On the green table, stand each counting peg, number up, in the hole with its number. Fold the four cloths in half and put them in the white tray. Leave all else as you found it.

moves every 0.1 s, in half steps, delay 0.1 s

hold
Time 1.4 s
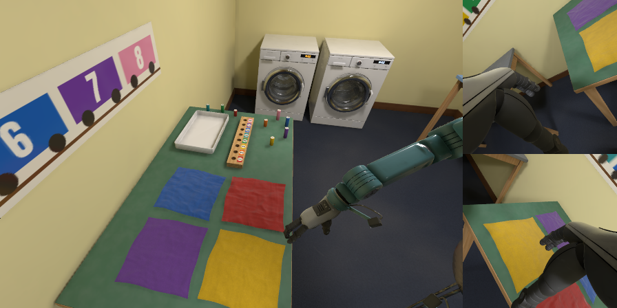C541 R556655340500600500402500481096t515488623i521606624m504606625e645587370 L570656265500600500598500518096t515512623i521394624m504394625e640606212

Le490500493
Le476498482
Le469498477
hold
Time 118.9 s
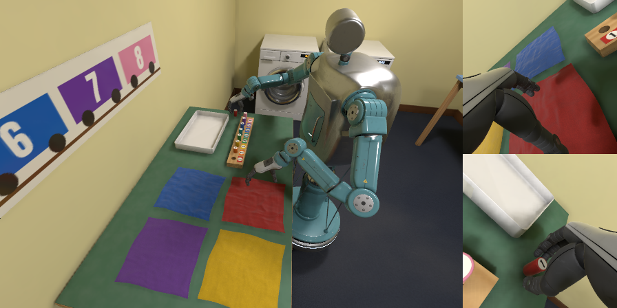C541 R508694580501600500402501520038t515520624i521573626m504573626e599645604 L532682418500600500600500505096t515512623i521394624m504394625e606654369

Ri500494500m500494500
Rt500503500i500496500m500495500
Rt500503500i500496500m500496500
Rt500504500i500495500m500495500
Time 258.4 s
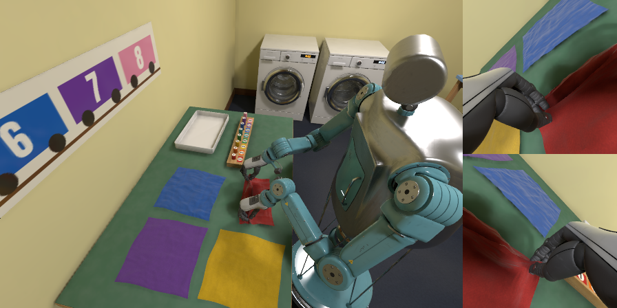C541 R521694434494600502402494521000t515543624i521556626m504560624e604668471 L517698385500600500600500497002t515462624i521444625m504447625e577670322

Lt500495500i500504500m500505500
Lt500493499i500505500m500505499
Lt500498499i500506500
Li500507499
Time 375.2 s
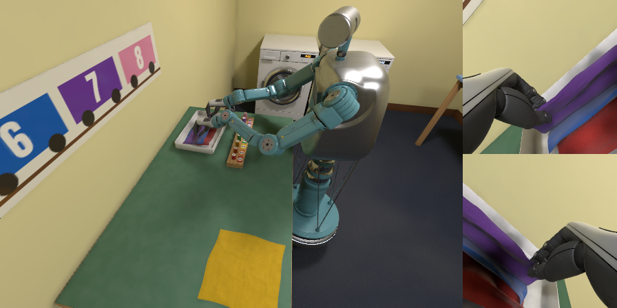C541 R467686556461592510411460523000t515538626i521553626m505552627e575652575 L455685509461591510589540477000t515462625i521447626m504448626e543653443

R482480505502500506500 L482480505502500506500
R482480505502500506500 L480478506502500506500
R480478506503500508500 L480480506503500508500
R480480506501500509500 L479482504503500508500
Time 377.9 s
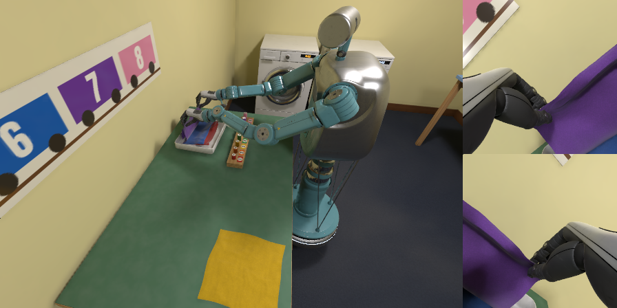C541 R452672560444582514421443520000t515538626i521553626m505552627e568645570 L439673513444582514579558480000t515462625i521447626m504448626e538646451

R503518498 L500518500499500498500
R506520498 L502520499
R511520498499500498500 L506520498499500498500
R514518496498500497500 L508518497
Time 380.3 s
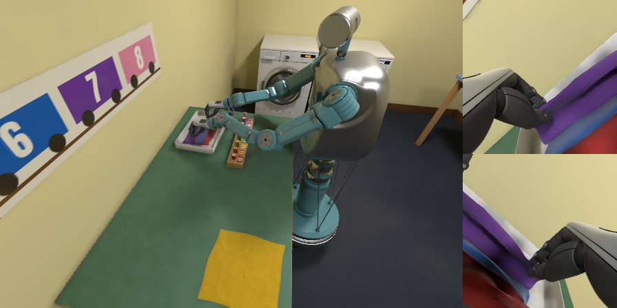C541 R465688557457590511413456522000t515538626i521553626m505552627e576653573 L449688511457590510587544478000t515462625i521447626m504448626e542651448

R502500499501500502500 L502502499501500502500
R503502498 L503502498502500503500
R506506498502500506500 L505506497503500505500
R509508499503500508500 L508510497503500508500
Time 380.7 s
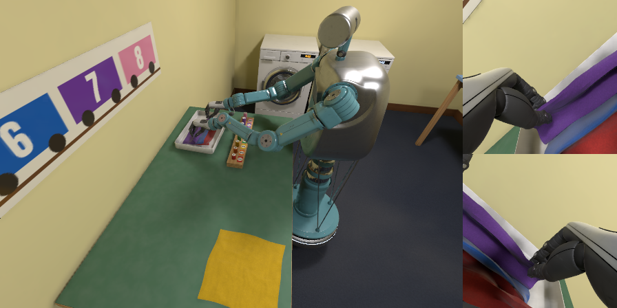C541 R466689556455589511414454522000t515538626i521553626m505552627e577654573 L450689510455589511586546478000t515462625i521447626m504448626e543652447

R509508499503500508500 L508508497503500508500
R506504498t502519494 L506504498502500506500
Rt501512496i499495498m500498498 Lt501489496i500506497m500501498
R503498501t501499498i500508500m499508499 L503498501t501502498i500495499m500492499
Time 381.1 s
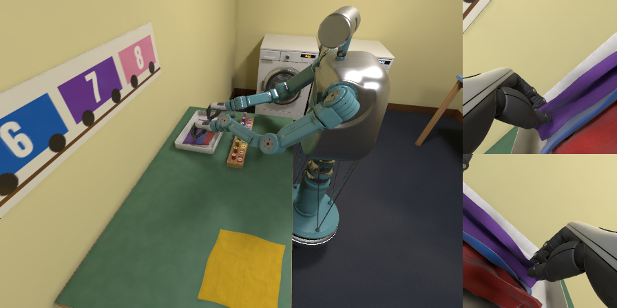C541 R467690556452587512416450521000t515538626i521553626m505552627e579656573 L451690510452587512584550479000t515462625i521447626m504448626e545654446

R504496500t500489498i500509498m500511498 L506496498t500511499i500487500m500486499
R508494497t500487499i500514499m500514499 L508496497t500514500i500484500m500486499
R508494497 L508496497i500490500m500491500
R509496499m500505500 L509494499t500504500
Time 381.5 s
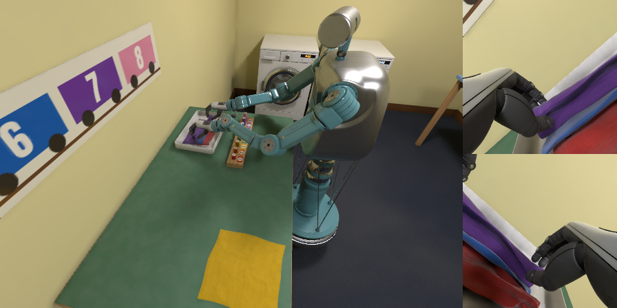C541 R469689556452587512416450521020t515529624i521564625m504565625e580656574 L452689510452587512584550479023t515472624i521434626m504434625e545655445

R506496498i500502500
R503496498 L504496500
R502496499 L503496498
R504494500 L503494498
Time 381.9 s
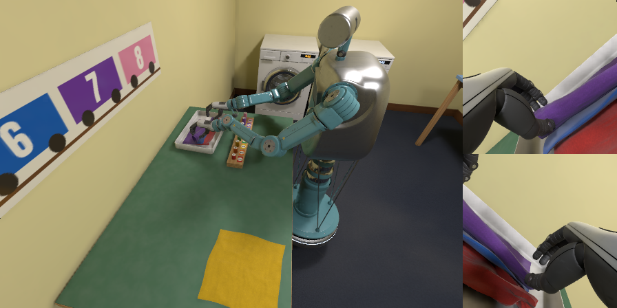C541 R470688556452587512416450521027t515526624i521568625m504568625e581657574 L453688510452587512584550479026t515474624i521433626m504432625e546656444

R509488499 L508488497
R512482497 L513480499
R517476497 L517474497
R518470495t500497500i500503500m500503500e507498519 L521468496t500503500i500497500m500497500
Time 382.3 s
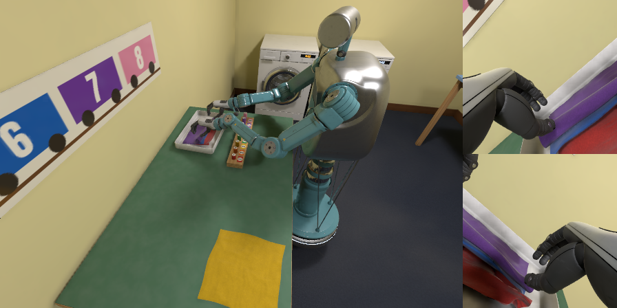C541 R472684555452587512416450521027t515526624i521568625m504568625e582657576 L456684509452587512584550479026t515474624i521433626m504432625e546657441

R521464496499500498500t500491500i500509500m500509500 L523464495500500496500t500509500i500492500m500492500
R523462495498500494500t500486500i500514500m500514500 L523460495499500491500t500514500i500487500m500487500
R523460495498500489500t500483500i500517500m500517500 L523456495498500489500t500517500i500484500m500484500
R521458496498500489500t500482500i500518500m500518500 L523456495497500488500t500518500i500482500m500483500e484486489
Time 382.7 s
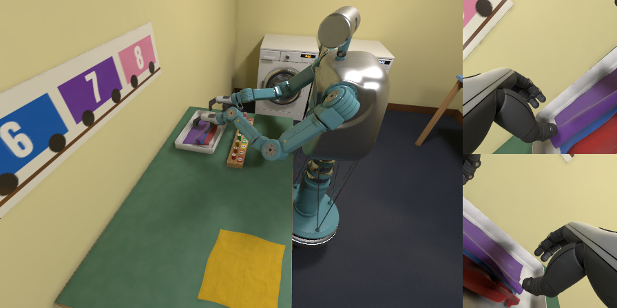C541 R477677554454588512414453522048t515516624i521578625m504579625e583657579 L461677508455589512586546478046t515484624i521423626m504422625e546657438

R520458494497500488500t500482500i500518500m500518500 L525458494496500486500t500518500i500482500m500482500e482484490
R523462492497500488500t501484500i500514500m500518500 L526464493496500486500t500517500i500484500m500482500
R529472489497500488500t501486498i500510499m500513500 L532474487498500489500t500515498i500489499m500485500
R536484486498500489500i500507499 L539488483498500489500i500492498
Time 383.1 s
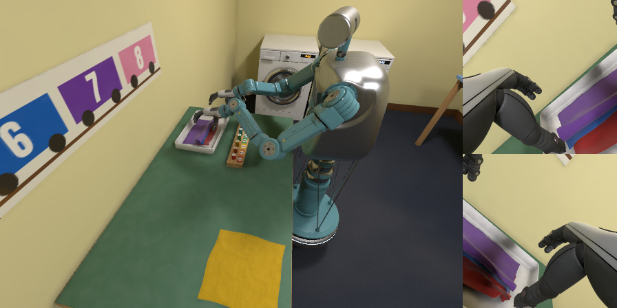C541 R483668552463593509410462523096t515491624i521601625m504603625e581654582 L468668506464593510590537477095t515508624i522398625m504397626e543654436

R539492483498502489500m500503500 L542498480497500492500t500504499
R540500482499502491500 L542500480497502492500
R539502480497500492500e508504502 L544502479497502492500
R542502480497500492500 L544502479497500492500
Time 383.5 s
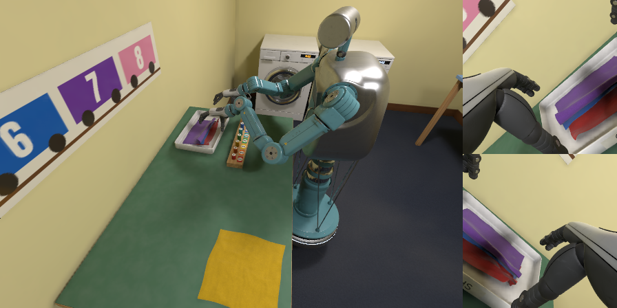C541 R492668548469595508408468524096t516488623i521606624m504606625e583655582 L477668502470595509592531476096t515512623i522394624m504394626e546656431

R542502480497502492500 L544502479497500492500
R539502480499502491500 L542500480497500492500
R539500480499500491500 L541500479497500492500
R539502480497500492500 L542502480497502492500e508504476
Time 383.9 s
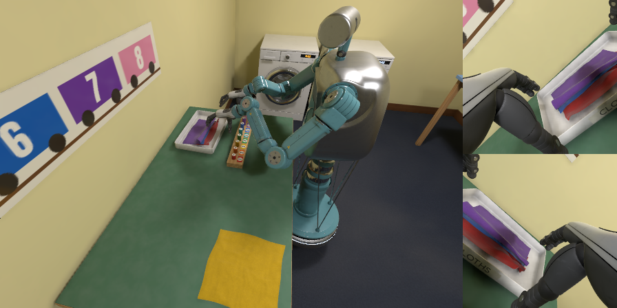C541 R500668545474596507407473525096t516488623i521606624m504606625e585657581 L486668498474596507593526476096t515512623i522394624m504394626e548658428

R540502482497500492500 L545502481497502492500
R539502480497500492500 L544502479497500492500
R541502479497502492500 L542500480499500491500
R541500479497502492500 L541502479497500492500
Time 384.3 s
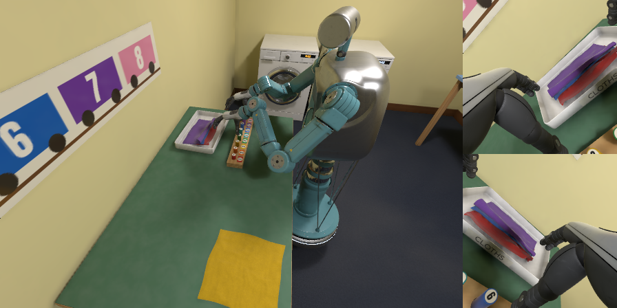C541 R509668540480598505406479525096t516488623i521606624m504606625e587659580 L495668493480598506594521475096t515512623i522394624m504394626e551659423

R538500481500500493500 L539502480497500492500
R534502483500500493500e502502496 L537502484497502492500
R527502487498500494500 L529500486
R522500491497500495500 L521500489500500496500
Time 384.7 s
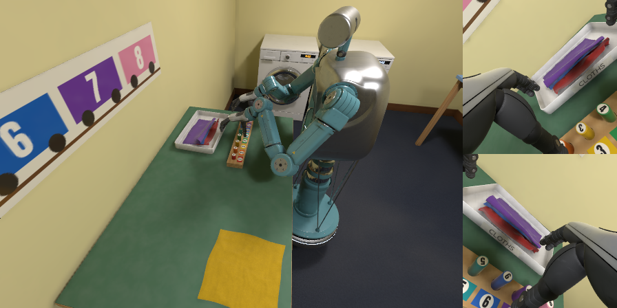C541 R517669536484599505405484526096t516488623i521606624m504606625e588661578 L504669489485599505595516473096t515512623i522394624m504394626e554661420

R515502493 L516500492
R507500496 L510500496499500498500
R503500498
hold
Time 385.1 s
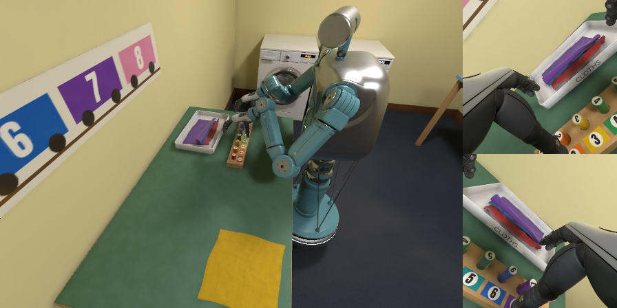C541 R520669535486599503405486526096t516488623i521606624m504606625e589661577 L507669488487599504595514473096t515512623i522394624m504394626e555661418

L500500500
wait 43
B499503500
B498509500
R501500497502500499500 B497515500
B496521500
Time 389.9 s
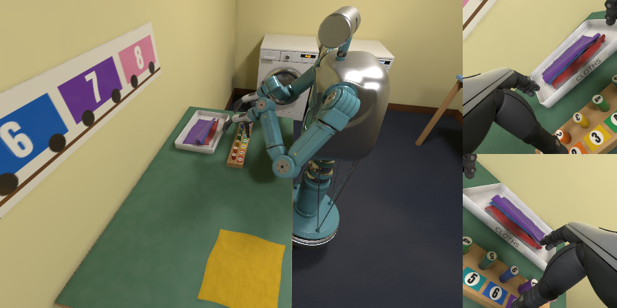C541 R520669534486599503405486526096t516488623i521606624m504606625e589661576 L507669486487599504595514473096t515512623i522394624m504394626e555661417

B495527500
B493533500
B492539500
B491544500
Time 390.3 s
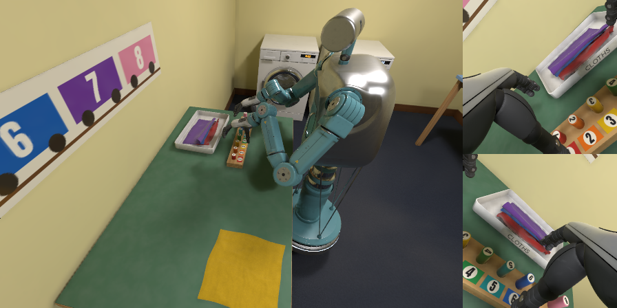C541 R519669519487599504404486526096t516488623i521606624m504606625e587661559 L506669472487599504595514473096t515512623i522394624m504394626e554661400

B490549500
B489553501
B488557501
B488560500
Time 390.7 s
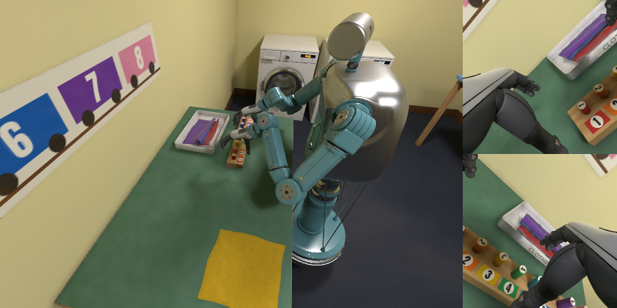C541 R518669496487599504404486526096t516488623i521606624m504606625e586661535 L505669449487599504595514474096t515512623i522394624m504394626e553661376

B487563500
B487565500
B486567500
B486569500
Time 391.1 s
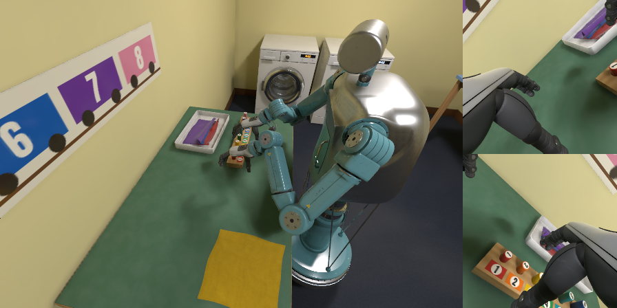C541 R517669471487599504404486526096t516488623i521606624m504606625e585661513 L504669424487599504595514474096t515512623i522394624m504394626e552661354

B486569500
B486569500
B486569501
B486568501
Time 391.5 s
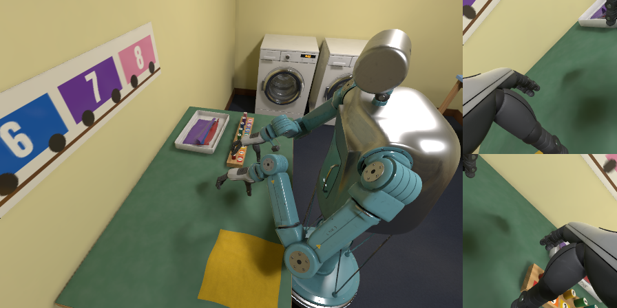C541 R515669435487599504404486526096t516488623i521606624m504606625e583661474 L502669388487599504595514474096t515512623i522394624m504394626e550661315

B486566500
B487564500
B487561500
B488558500
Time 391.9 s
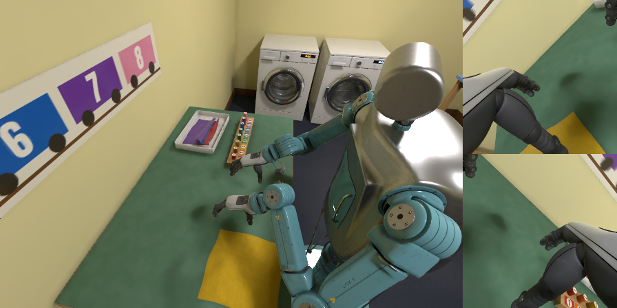C541 R514669408487599504404486526096t516488623i521606624m504606625e582661451 L501669361487599504595514474096t515512623i522394624m504394626e550661292

B489554500
B490549500
B491545500
B492540500
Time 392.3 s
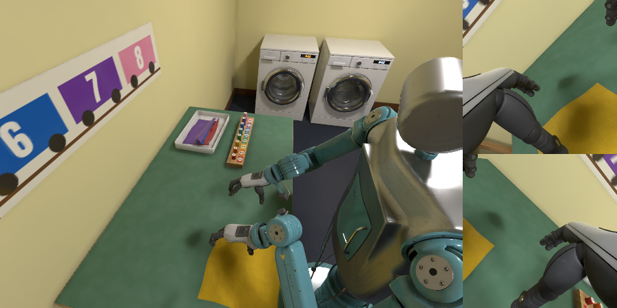C541 R513669383487599504404486526096t516488623i521606624m504606625e581661426 L500669336487599504595514474096t515512623i522394624m504394626e549661267

B493535500
B494529501
B495523501
B496516500
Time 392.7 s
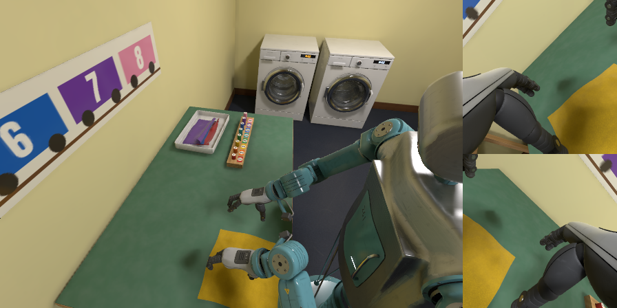C541 R512669367487599504404486526096t516488623i521606624m504606625e580661410 L499669320487599504595514474096t515512623i522394624m504394626e548661251

B498510499
B499505500
hold
L500500500
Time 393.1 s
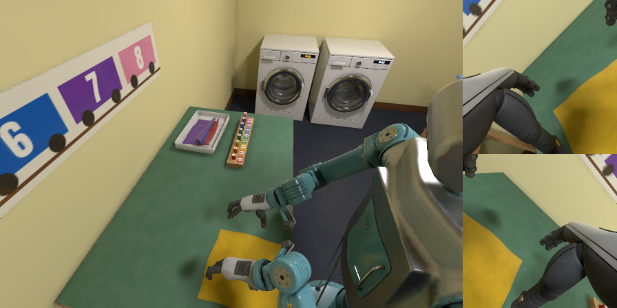C541 R512669362487599504404486526096t516488623i521606624m504606625e580661404 L499669315487599504595514474096t515512623i522394624m504394626e548661245

hold
hold
hold
hold
hold
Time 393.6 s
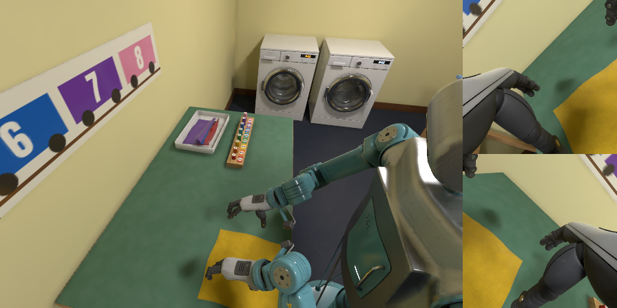C541 R512669362487599504404486526096t516488623i521606624m504606625e580661404 L499669314487599504595514474096t515512623i522394624m504394626e548661245

hold
R500506500 L500506500
R500512500499500498500 L500512500499500498500
R500524500500500496500 L500524500500500496500
R500536500500500496500 L500536500500500496500
R501546497499500494500 L499544498499500494500
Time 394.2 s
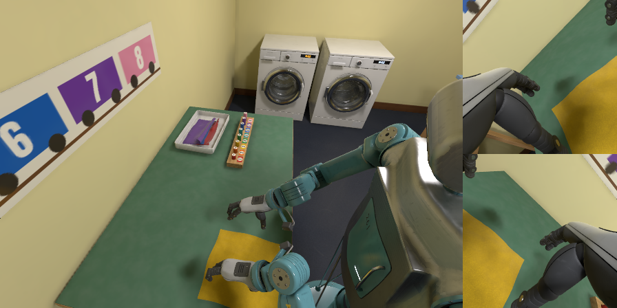C541 R512671362488599504404488526096t516488623i521606624m504606625e581662404 L499672314488599504596512474096t515512623i522394624m504394626e549662245

R499550498496502493500 L499550498499500494500
R499552498496502493500 L499552498499500494500
R500552500499500494500 L499552498499500494500
R502552499500500496500 L499552498497500495500
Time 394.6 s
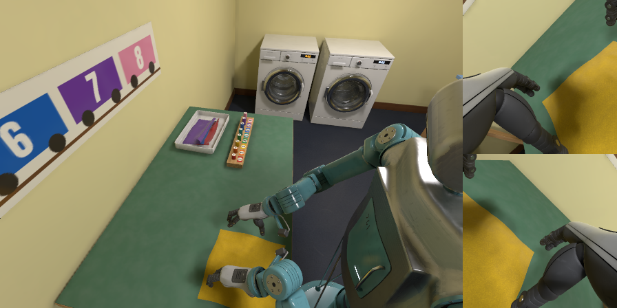C541 R512682361493600502404493527096t516488623i521606624m504606625e585664404 L499682314493600503596508474096t515512623i522394624m504394626e552663244

R500552500500500496500 L499552498498500497500
R500548500e511504503 L500548500
R500540500 L500540500
R499528498 L500528500500500500500
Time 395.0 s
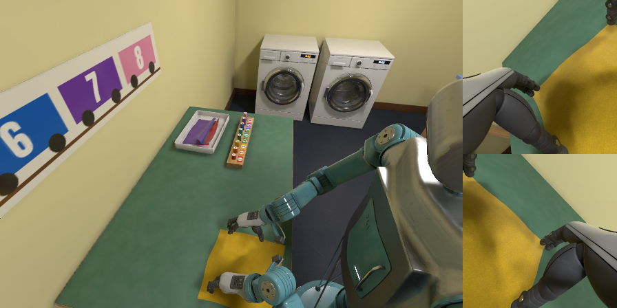C541 R512693361496600502404496527096t516488623i521606624m504606625e588666404 L499693314496600501596504474096t515512623i522394624m504394626e556665243

R499516498 L500518500
R500506500
R500502500 L500502500
hold
